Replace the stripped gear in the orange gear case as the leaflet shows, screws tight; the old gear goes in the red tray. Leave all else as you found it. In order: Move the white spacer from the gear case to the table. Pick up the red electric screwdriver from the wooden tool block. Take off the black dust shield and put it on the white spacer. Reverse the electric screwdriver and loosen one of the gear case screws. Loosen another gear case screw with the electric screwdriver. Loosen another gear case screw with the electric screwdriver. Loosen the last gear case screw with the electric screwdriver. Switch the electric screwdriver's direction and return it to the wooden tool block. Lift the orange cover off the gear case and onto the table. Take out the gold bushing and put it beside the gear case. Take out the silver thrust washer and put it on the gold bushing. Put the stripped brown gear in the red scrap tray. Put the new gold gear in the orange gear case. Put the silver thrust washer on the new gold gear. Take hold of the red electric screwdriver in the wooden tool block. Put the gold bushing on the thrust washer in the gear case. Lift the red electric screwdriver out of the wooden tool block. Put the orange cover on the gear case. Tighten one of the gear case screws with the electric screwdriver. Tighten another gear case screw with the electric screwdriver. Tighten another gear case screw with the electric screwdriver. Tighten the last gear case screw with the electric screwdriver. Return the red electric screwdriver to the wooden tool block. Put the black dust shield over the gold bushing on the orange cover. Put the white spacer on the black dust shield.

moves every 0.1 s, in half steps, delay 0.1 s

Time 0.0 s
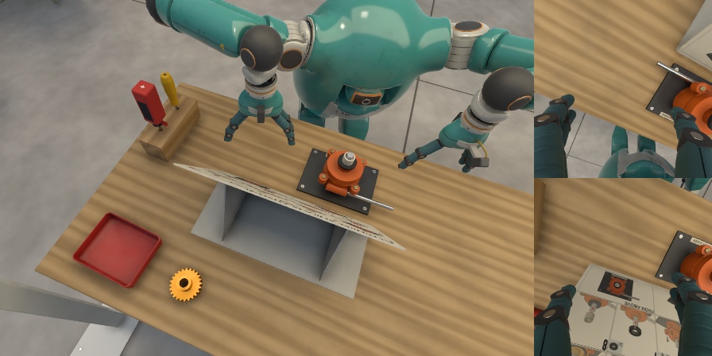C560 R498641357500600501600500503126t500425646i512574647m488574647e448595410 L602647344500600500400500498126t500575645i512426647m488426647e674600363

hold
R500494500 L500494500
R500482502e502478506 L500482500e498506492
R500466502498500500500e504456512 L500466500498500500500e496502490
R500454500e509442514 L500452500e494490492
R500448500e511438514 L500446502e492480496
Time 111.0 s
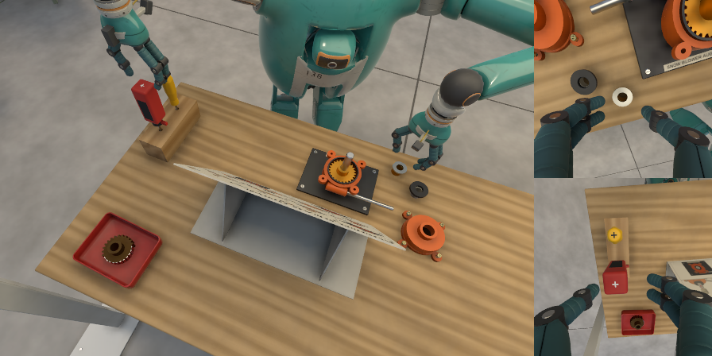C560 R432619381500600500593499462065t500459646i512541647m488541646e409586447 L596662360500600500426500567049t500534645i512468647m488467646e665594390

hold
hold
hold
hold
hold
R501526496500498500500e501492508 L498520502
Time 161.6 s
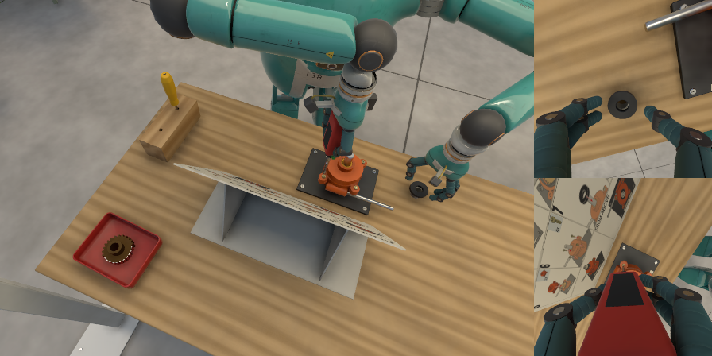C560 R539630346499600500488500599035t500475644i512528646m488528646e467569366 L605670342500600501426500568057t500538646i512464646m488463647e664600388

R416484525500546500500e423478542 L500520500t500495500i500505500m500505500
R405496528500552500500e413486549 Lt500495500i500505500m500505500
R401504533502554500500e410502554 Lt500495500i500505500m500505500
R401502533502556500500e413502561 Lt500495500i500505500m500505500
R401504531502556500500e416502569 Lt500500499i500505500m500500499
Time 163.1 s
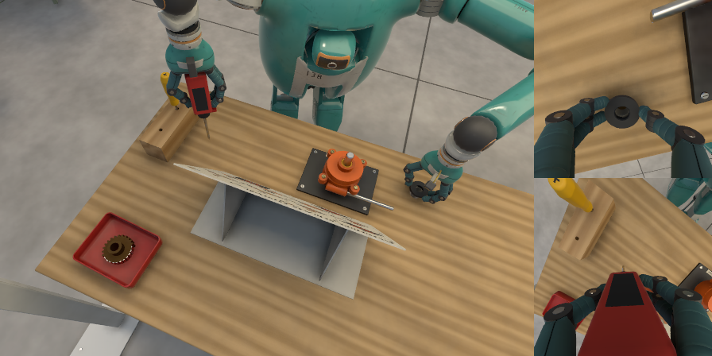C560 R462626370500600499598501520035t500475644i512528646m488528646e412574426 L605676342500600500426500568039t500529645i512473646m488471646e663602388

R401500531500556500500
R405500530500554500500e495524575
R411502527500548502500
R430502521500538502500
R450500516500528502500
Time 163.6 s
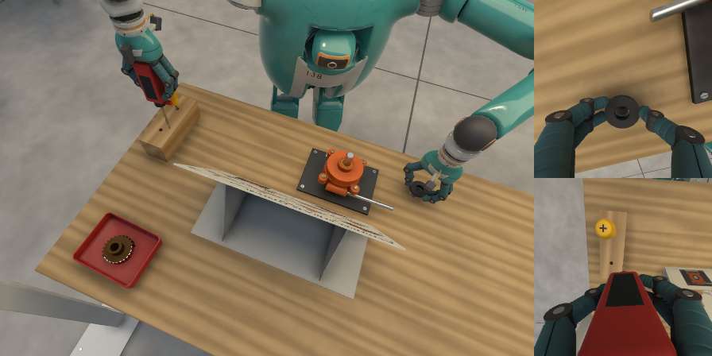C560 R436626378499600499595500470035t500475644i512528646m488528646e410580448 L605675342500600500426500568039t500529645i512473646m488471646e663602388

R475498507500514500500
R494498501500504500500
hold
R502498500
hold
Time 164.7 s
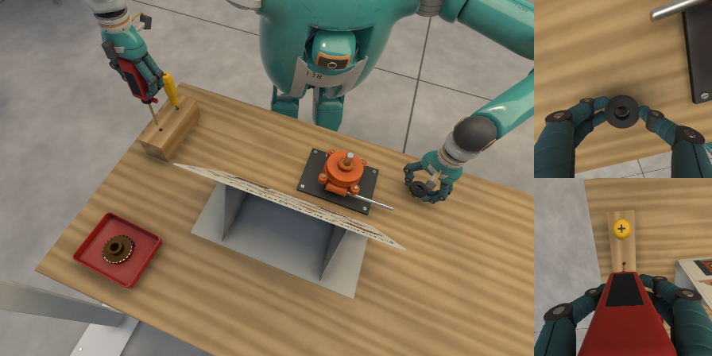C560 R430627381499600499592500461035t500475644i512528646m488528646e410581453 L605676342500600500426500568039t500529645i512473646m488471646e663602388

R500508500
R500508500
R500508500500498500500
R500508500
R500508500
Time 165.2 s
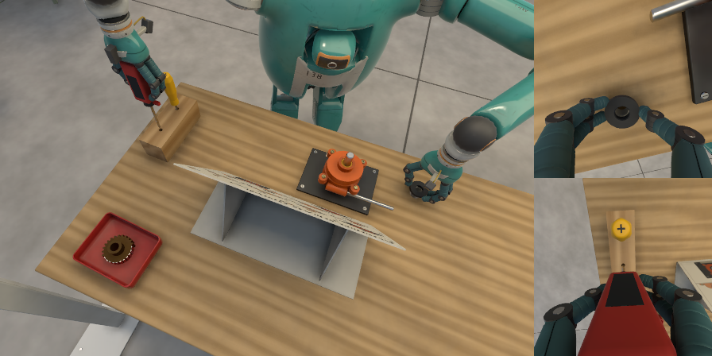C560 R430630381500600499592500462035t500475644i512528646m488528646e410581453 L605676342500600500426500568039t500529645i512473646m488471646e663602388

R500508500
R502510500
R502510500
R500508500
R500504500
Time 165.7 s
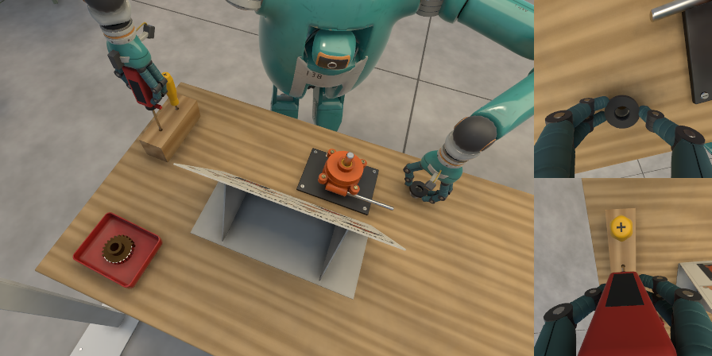C560 R430633381500600499593500462035t500475644i512528646m488528646e410581454 L605676342500600500426500568039t500529645i512473646m488471646e663602388

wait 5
Rt500530487i500473491
hold
hold
R500516502500502500500 L496478500
R500534502e500506500 L490454501
R500542500e500506496 L472442505
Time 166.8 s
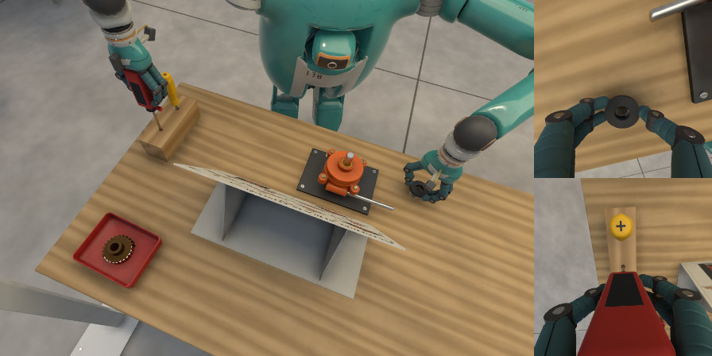C560 R430635381500600499592500462035t500475645i512528646m488528646e410581454 L605674343500600500426500568039t500529645i512473646m488471646e663601388

R500542500 L453446510
R500538502 L435446510
R500532500t500524491i500480494m500481495 L423446512
R500522500502500500500t500508498i500493499m500493499 L417446514500498502500
R500512502t500499500i500501500m500501500 L417446514e445474463
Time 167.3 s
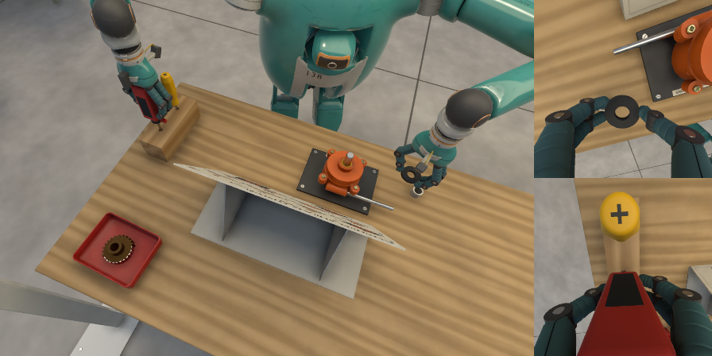C560 R430646381500600499592500461035t500475645i512528646m488528646e410581454 L591659345500600500426500568039t500529645i512473646m488471646e656596382

Rt500498500i500502500m500502500 L417446514e441470463
Rt500497500i500503500m500503500 L415448515
Rt500497500i500504500m500504500 L413458515
Rt500487500i500511500m500511500 L411466515
Rt500489500i500509500 L419484514
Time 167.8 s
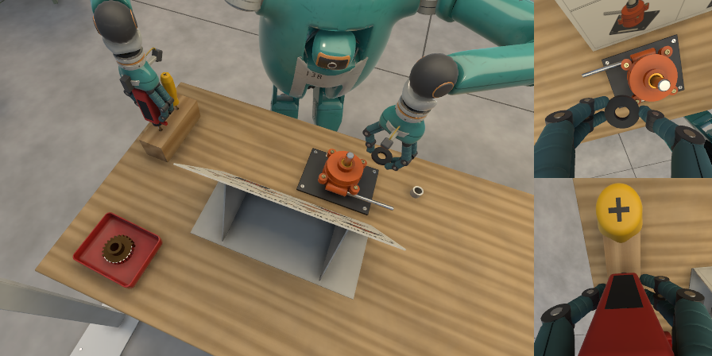C560 R430648381500600500592500461043t500471645i512531646m488531646e410581453 L567645349499600500426500567039t500529645i512473646m488471646e640589372

Ri500506500m500506500 L433500510
L461520507
L484530504
L496522500
hold
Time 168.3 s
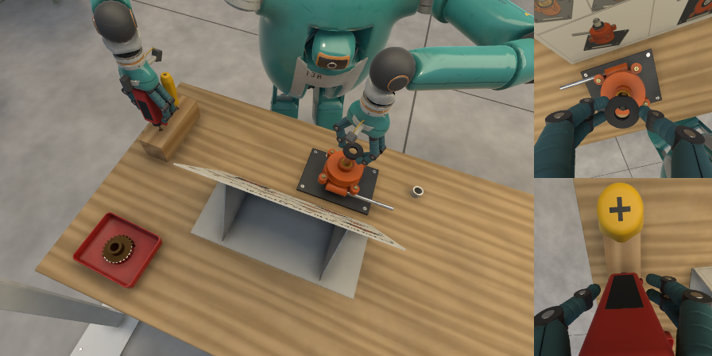C560 R430648381500600500592500461062t500460645i512539646m488540646e410581453 L553646352500600500426500567039t500529645i512473646m488471646e627590367

hold
hold
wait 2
L500504500
L500508500
L500510502
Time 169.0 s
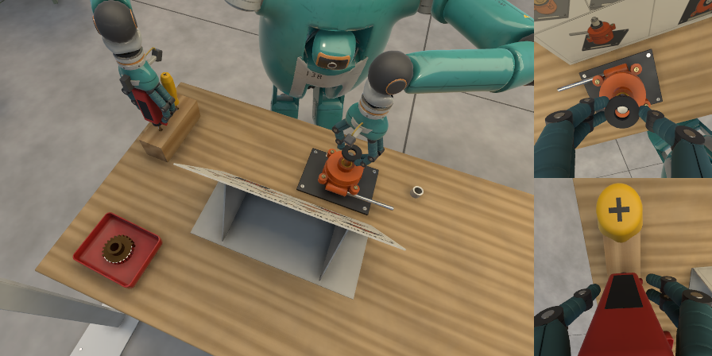C560 R430648381500600500592500461062t500460645i512539646m488540646e410581453 L553647352499600500426500567039t500529645i512473646m488471646e627591367

L500510502
L500510500i500508498m500509499
L500510500
hold
hold
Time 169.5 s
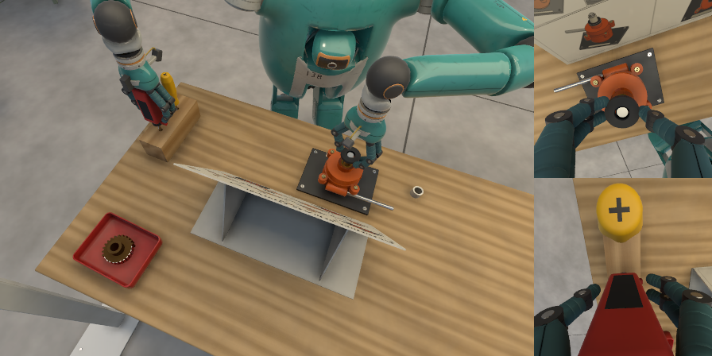C560 R430648381500600500592500461062t500460645i512539646m488540646e410581453 L553650352499600500426499567039t500529645i512473646m488471647e627593367

hold
R500474500t500491500i500508500m500508500 L500514498
R500446500i500509500 L498526498500502498500
R500424500m500507500 L498530500
R500410502e498504496 L500524500t500492498i500506498m500507498
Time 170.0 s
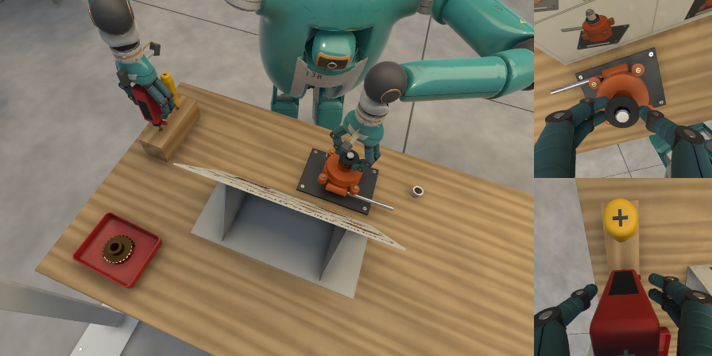C560 R430642381500600500592500461073t500454645i512545647m488545647e410581454 L553653352500600500426500567039t500529645i512473646m488471647e627594367

R498404502e497504488 L500516500t500497500i500502500m500502500
R492410499e498496482 L500508500t500501500i500499500m500499500
R462430499e499498490 Lt500502500i500498500m500498500
R429454497e500500498 L500502500t500503500i500497500m500497500
R411474497e502492502 Lt500504500i500496500m500496500
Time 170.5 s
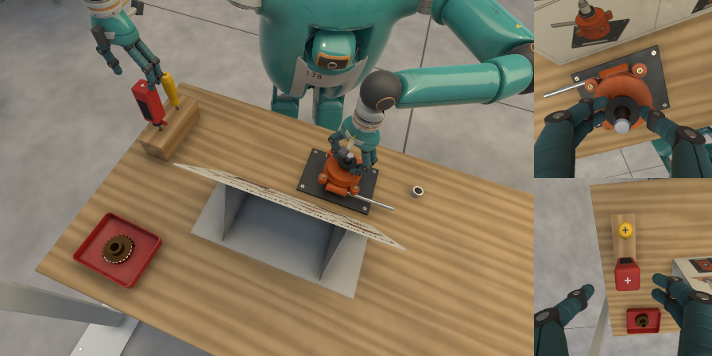C560 R426618381500600500592500461079t500452645i512548646m488548647e410581452 L553657352500600500426500568043t500531645i512472646m488470647e626596367

R411486497e504484503 Lt500507500i500492500m500494500
R427492497e502490500
R449496496
R475498497
R494500499
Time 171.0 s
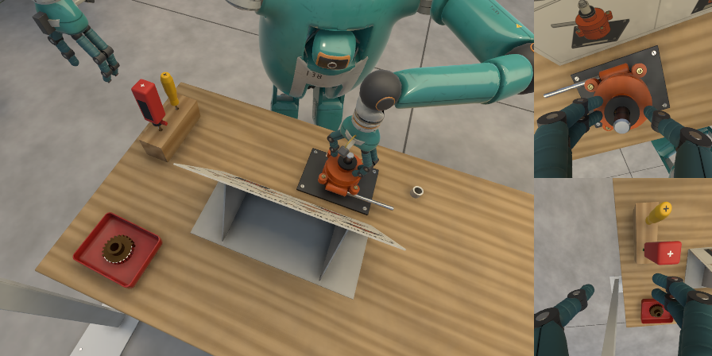C560 R407614381501600500592499461079t500452645i512548646m488548647e410579452 L553657352500600500426500568056t500537645i512465646m488464647e626596367

hold
R500500500
L500496500
L500474500
L502450500
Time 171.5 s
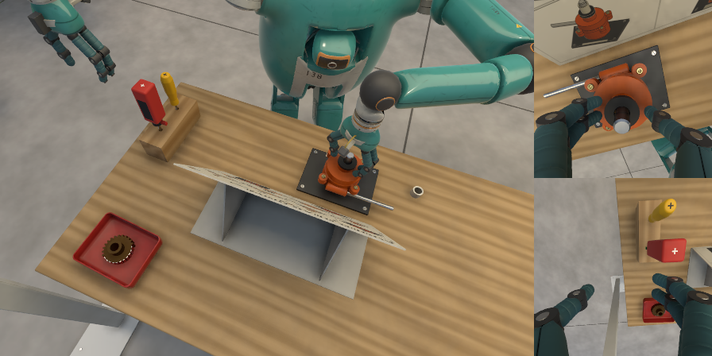C560 R405614380500600500592500461079t500452645i512548646m488548647e410579451 L553657352500600500426500568057t500538645i512464646m488463647e626596367

L506436499
L516438498t500496500i500504500m500505499
L545462492t500495500i500505500
L575492487t500495500m500505500
L591516485t500495500i500505500m500505500e576504531
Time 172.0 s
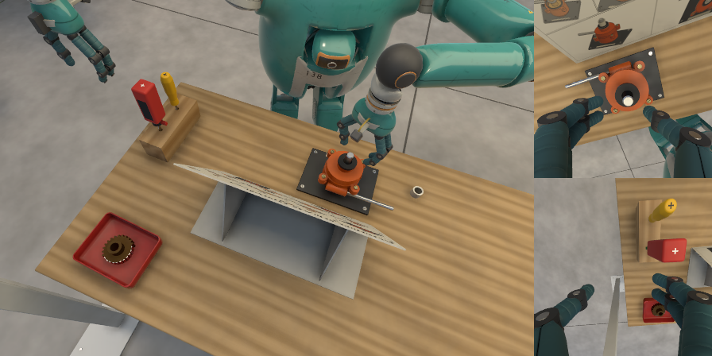C560 R405614380500600500592500461079t500452645i512548646m488548647e410579451 L557643351500600500426500567052t500535645i512466646m488466646e631589369

L591530487t500495500i500504500m500504500e575508535
L587540487m500502500
L587548485i500502500m500502500
L587550485500498500500t500496500i500503500m500503500
L585548485t500499500i500501500m500501500
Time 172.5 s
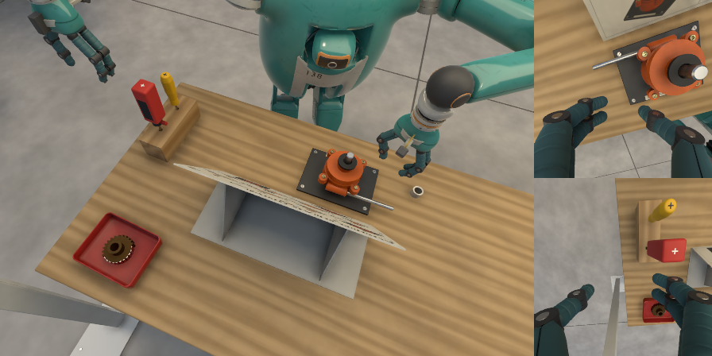C560 R405614380500600500592500461079t500452645i512548646m488548647e410579451 L582652347500600500426500567041t500529645i512471646m488471646e650593378

L581546488
L577544488t500502500
L559534491
L541522493t500501500
L522512495
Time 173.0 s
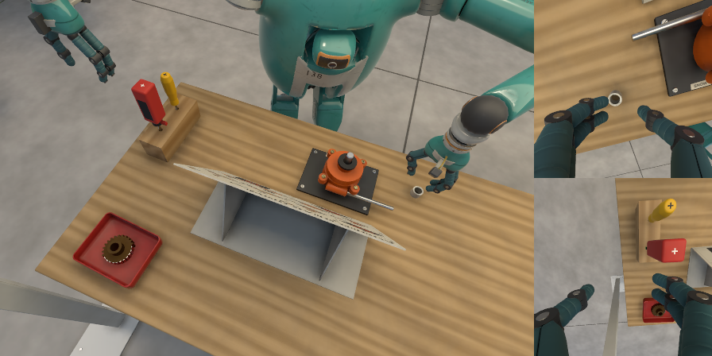C560 R405614380500600500592500461079t500452645i512548646m488548647e410579451 L601663344500600500426500567039t500529645i512473646m488472646e663597388

hold
hold
hold
hold
L498518500502500500500
L498536500
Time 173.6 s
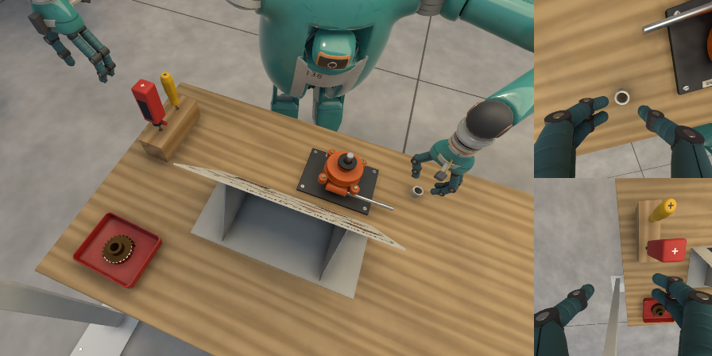C560 R405614380500600500592500461079t500452645i512548646m488548647e410579451 L605665343500600500426500567040t500529645i512472646m488472646e664598389

L500548500
L500548500t500496500i500504500m500504500e498516496
L500542500t500495500m500505500
L500532500t500495500i500504500
L500518500t500495500i500504500m500505500
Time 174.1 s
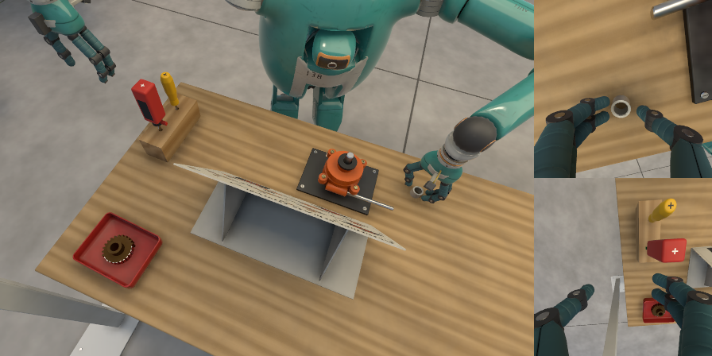C560 R405614380500600500592500461079t500452645i512548646m488548647e410579451 L605676343500600501426499567037t500527645i512474646m488474646e663603388

Lt500495500i500504500m500505500
Lt500495500i500504500
Lt500495500i500504500m500505500
Lt500495500i500504500m500505500
Lt500501500i500504500m500500501
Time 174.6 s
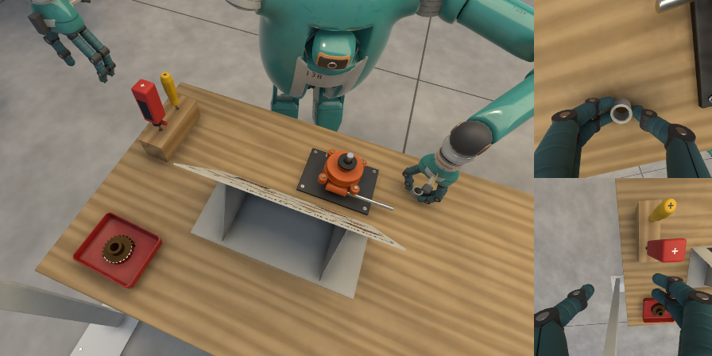C560 R405614380500600500592500461079t500452645i512548646m488548647e410579451 L605679343500600501426500567022t500520646i512480646m488481647e663604388

Lt500497499i500501500m500502499
Lt500493497i500504498m500505498
L500496500t500490496i500504498m500506497
L496476500t500492497i500505498
L490454501m500506498
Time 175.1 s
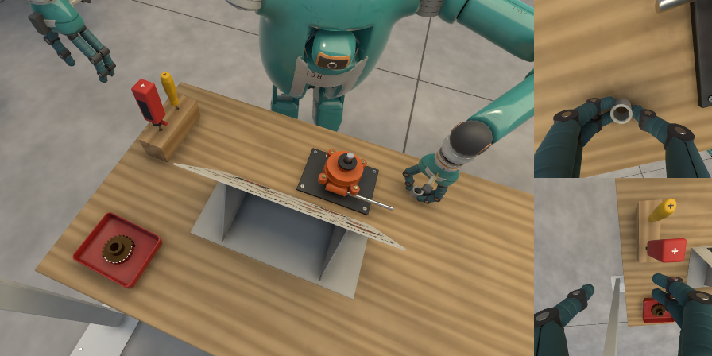C560 R405614380500600500592500461079t500452645i512548646m488548647e410579451 L605679343500600501426499567020t500518645i512481646m488482646e663604388

L472444505t500492498i500506499
L451442510
L433440512500502498500i500506498m500507498
L423440514t500492497
L419440514500500500500i500507498
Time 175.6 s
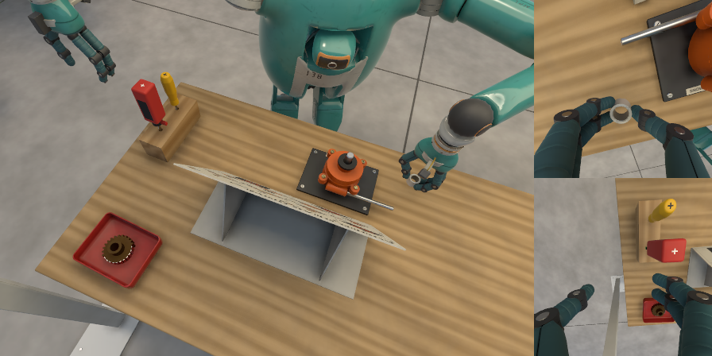C560 R405614380500600500592500461079t500452645i512548646m488548647e410579451 L597666344500600500426500567019t500518645i512481647m488482646e659598384

L419442516
L417442516
L417444514e437468466
L415448515
L413456517
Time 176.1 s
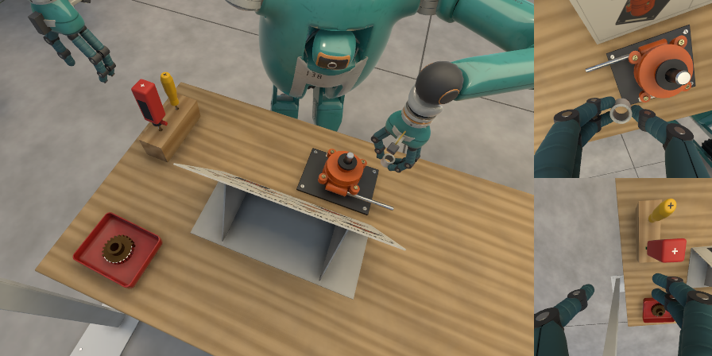C560 R405614380500600500592500461079t500452645i512548646m488548647e410579451 L573648349501600500426500567019t500518645i512481646m488482646e644591374

L417474516
L431492513
L457512507
L480528502
L496524500
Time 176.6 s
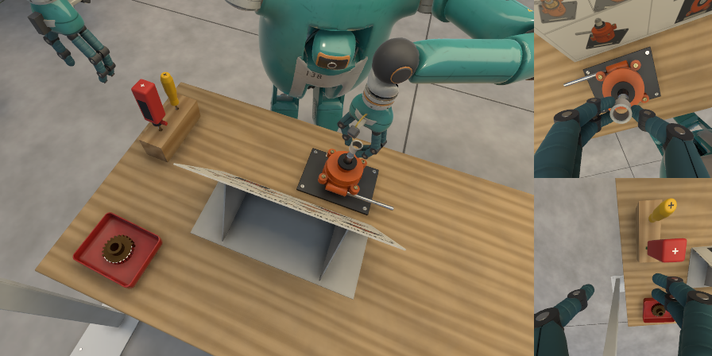C560 R405614380500600500592500461079t500452645i512548646m488548647e410579451 L553643353501600500426501567019t500518645i512482646m488482646e627588367

L500508500
L500498500498502502500
hold
L500500500500500500500
hold
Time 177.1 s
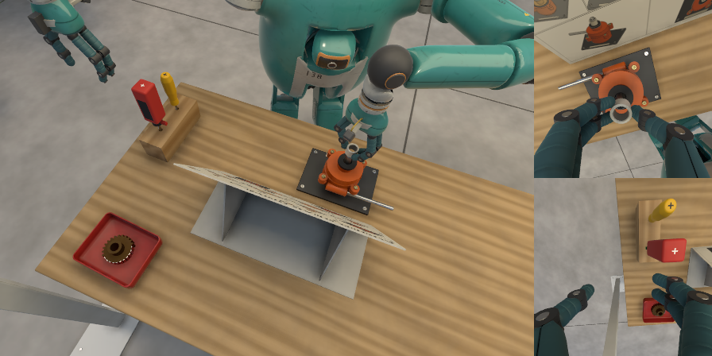C560 R405614380500600500592500461079t500452645i512548646m488548647e410579451 L552646353500600500427500568019t500518645i512482647m488482646e627590367

hold
hold
L502502500
L502504498
L501508496
L500510498
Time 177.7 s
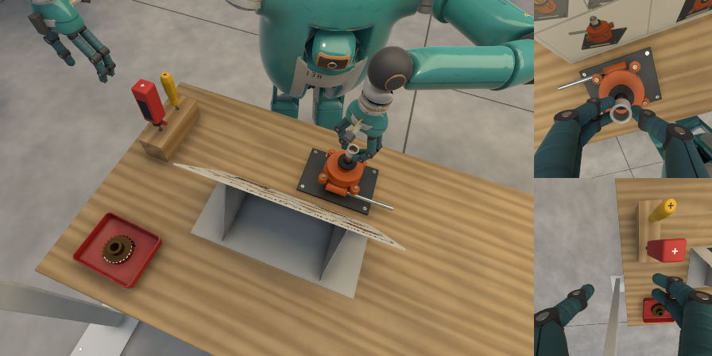C560 R405614380500600500592500461079t500452645i512548646m488548647e410579451 L553646353500600500426500568019t500518645i512482647m488482646e627590367

L500510500
L500510500
L500510500
L500508500
L500506500
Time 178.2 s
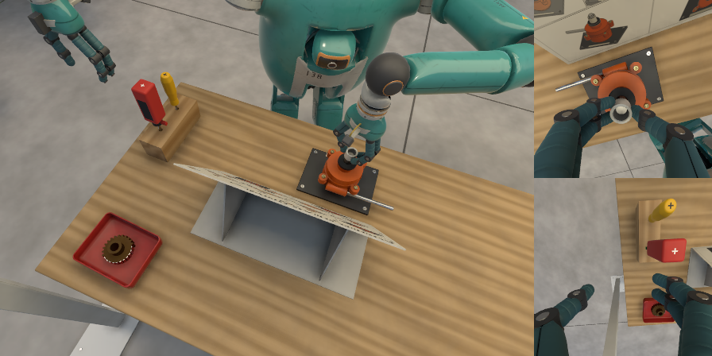C560 R405614380500600500592500461079t500452645i512548646m488548647e410579451 L553649352500600500426500568019t500518645i512482647m488482646e627592367

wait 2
L500500500
hold
L500502500
L500506500
L500510500
L500512500
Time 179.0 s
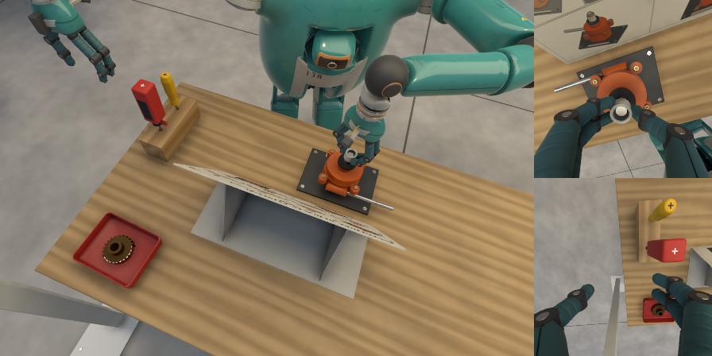C560 R405614380500600500592500461079t500452645i512548646m488548647e410579451 L553650352500600500426500568019t500518645i512482647m488482646e627593367

L500512500
L500510500
L500510500
L500512500
L500512500
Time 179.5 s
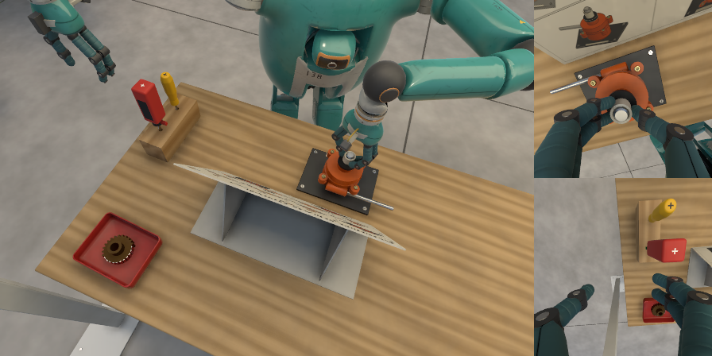C560 R405614380500600500592500461079t500452645i512548646m488548647e410579451 L553653352500600500426500568019t500518645i512482646m488482646e627594367

L500510500
L500500500t500490497i500508497m500508498
hold
hold
hold
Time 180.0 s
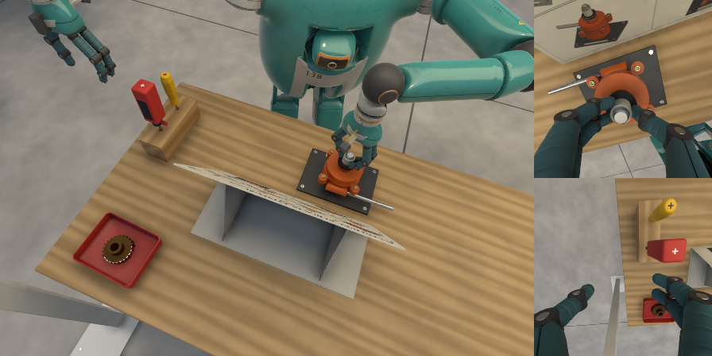C560 R405614380500600500592500461079t500452645i512548646m488548647e410579451 L553654353500600500426500568019t500518645i512482646m488482646e627595367

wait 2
Lt500494498i500505499m500505499
L500500500500502500500t500499500i500501500m500501500
Lt500501500i500499500m500499500
L500502500500502500500t500503500i500498500m500498500
Lt500504500i500496500m500496500
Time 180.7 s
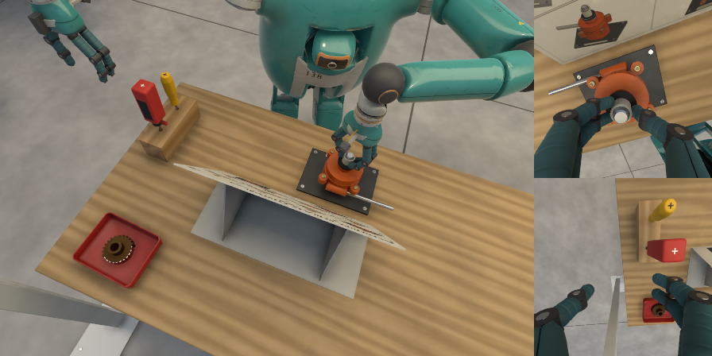C560 R405614380500600500592500461079t500452645i512548646m488548647e410579451 L553654352500600500427500568022t500519646i512480647m488481647e627595367

L500498500t500499500i500500499m500500499
L500478500500498500500t500506500i500493500m500493500
L502456500500496500500t500514500i500485500m500485500
L514440502t500523499i500477500m500478500
L532434502t500523499i500478500m500478500
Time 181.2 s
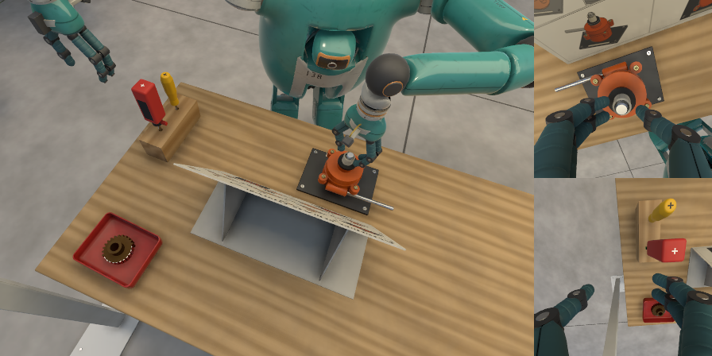C560 R405614380500600500592500461079t500452645i512548646m488548647e410579451 L553648353500600500426500568042t500530646i512470646m488471647e627592367

L555446503
L575462505t500508500
L581472506
L573476505
L557482503
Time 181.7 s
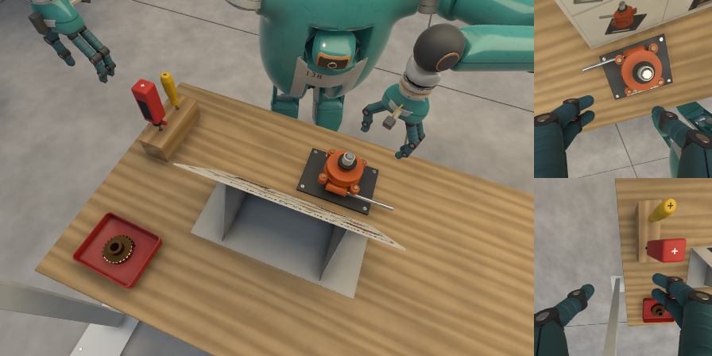C560 R405614380500600500592500461079t500452645i512548646m488548647e410579451 L571635354500600500426500567079t500549645i512452646m488453647e641586373

L538488501
L520494501
hold
hold
hold
